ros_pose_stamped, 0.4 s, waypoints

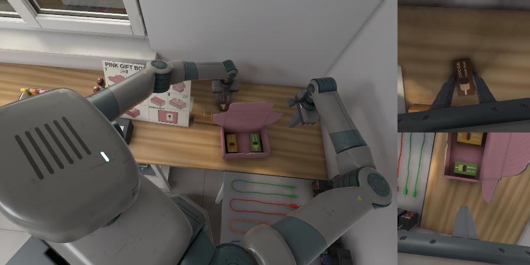R 710 -242 186, -1 0 -100, 81 59 0, 0. L 740 115 14, 0 0 -100, 63 -78 0, 45. Base. Camera 107 -161 1056, 35 24 -90, 57 -82 0
right_pose: {position: {x: 0.7096, y: -0.2421, z: 0.1863}, orientation: {x: -0.455, y: -0.890, z: 0.001, w: 0.003}}
right_gripper: {position: 0.0000}
left_pose: {position: {x: 0.7397, y: 0.1152, z: 0.0143}, orientation: {x: -0.942, y: -0.335, z: 0.001, w: 0.000}}
left_gripper: {position: 0.0450}
base: {forward: 0.0000, left: 0.0000, turn_left: 0.000}

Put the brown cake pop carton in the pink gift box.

right_pose: {position: {x: 0.7098, y: -0.2422, z: 0.1861}, orientation: {x: -0.455, y: -0.890, z: 0.001, w: 0.003}}
right_gripper: {position: 0.0018}
left_pose: {position: {x: 0.7392, y: 0.1150, z: 0.0684}, orientation: {x: -0.942, y: -0.335, z: 0.002, w: 0.001}}
left_gripper: {position: 0.0429}
